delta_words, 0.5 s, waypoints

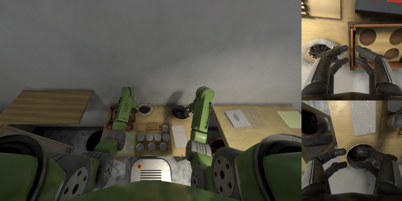R 305 696 352, 0 100 -1, -100 0 8, 22, tips 18 -19 131, 18 19 131, -18 19 131, -18 -19 131. L -157 781 436, 0 100 1, -100 0 -6, 15, tips 19 15 146, 18 -16 146, -18 -16 146, -18 16 146. Base. Head 0 55. Camera 855, 0 82 57, 100 0 0

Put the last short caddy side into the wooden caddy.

R right 0 open 1i500500500m500500500r500500500 L right 71 up 22 near 63 tipnear 4 cw 39 tipright 3 close 4t500499500i500502501m500501500r500498500 B500500500 E499500
